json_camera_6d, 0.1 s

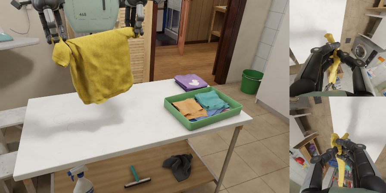R -289 -191 676, 19 94 27, -33 -19 92, 1, tips 0 -5 143, 23 4 144, 0 13 148, -23 3 144. L -32 -240 756, -4 98 19, 37 19 -91, 0, tips 0 5 143, 23 -2 144, 0 -13 148, -23 -4 145. Base. Camera 1374, 3 -86 -51
{"right": {"position": [-0.289, -0.191, 0.676], "rotation": [-0.924, 0.265, -0.275, -0.330, -0.193, 0.924], "gripper": 0.001, "thumb": [0.000, -0.005, 0.143], "index": [0.023, 0.004, 0.144], "middle": [0.000, 0.013, 0.148], "ring": [-0.023, 0.003, 0.144]}, "left": {"position": [-0.032, -0.240, 0.756], "rotation": [0.927, -0.037, 0.372, 0.372, 0.187, -0.909], "gripper": 0.000, "thumb": [0.000, 0.005, 0.143], "index": [0.023, -0.002, 0.144], "middle": [0.000, -0.013, 0.148], "ring": [-0.023, -0.004, 0.145]}, "base": [0.000, 0.000, 0.000]}

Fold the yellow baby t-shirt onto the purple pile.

{"right": {"position": [-0.294, -0.190, 0.675], "rotation": [-0.924, 0.264, -0.275, -0.330, -0.193, 0.924], "gripper": 0.000, "thumb": [0.000, 0.003, 0.139], "index": [0.023, 0.004, 0.144], "middle": [0.000, 0.002, 0.143], "ring": [-0.023, 0.003, 0.144]}, "left": {"position": [-0.028, -0.240, 0.757], "rotation": [0.928, -0.037, 0.372, 0.372, 0.187, -0.909], "gripper": 0.000, "thumb": [0.000, -0.004, 0.139], "index": [0.023, -0.002, 0.144], "middle": [0.000, -0.001, 0.144], "ring": [-0.023, -0.002, 0.144]}, "base": [0.000, 0.000, 0.000]}
